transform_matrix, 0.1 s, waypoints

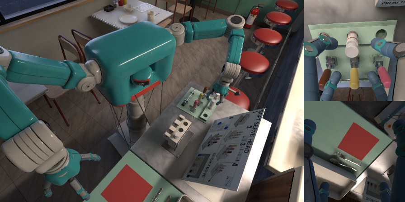R 359 -477 1199, 0 0 -100, 0 100 0, 126, tips 0 -73 123, 72 0 123, 0 72 123, -72 0 123. L 397 293 985, 0 0 -100, 82 -58 0, 66, tips 0 40 123, 39 0 123, 0 -39 123, -39 0 123. Base. Camera 578 -403 1699, -44 43 -79, 66 75 4
right matrix: -1.000 0.001 -0.002 0.359 0.001 1.000 0.000 -0.477 0.002 0.000 -1.000 1.199; gripper: 0.126; thumb: 0.000 -0.073 0.123; index: 0.072 0.000 0.123; middle: 0.000 0.072 0.123; ring: -0.072 0.000 0.123
left matrix: 0.577 0.817 0.002 0.397 0.817 -0.577 -0.001 0.293 0.000 0.002 -1.000 0.985; gripper: 0.066; thumb: 0.000 0.040 0.123; index: 0.039 0.000 0.123; middle: 0.000 -0.039 0.123; ring: -0.039 0.000 0.123
base: 0.000 0.000 0.000

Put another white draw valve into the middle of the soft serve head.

right matrix: -1.000 0.001 0.001 0.359 0.001 1.000 0.000 -0.477 -0.001 0.000 -1.000 1.199
left matrix: 0.571 0.821 0.004 0.397 0.821 -0.571 -0.002 0.299 0.001 0.004 -1.000 0.984; gripper: 0.065; thumb: 0.000 0.039 0.123; index: 0.040 0.000 0.123; middle: 0.000 -0.040 0.123; ring: -0.040 0.000 0.123
base: 0.001 0.000 0.000
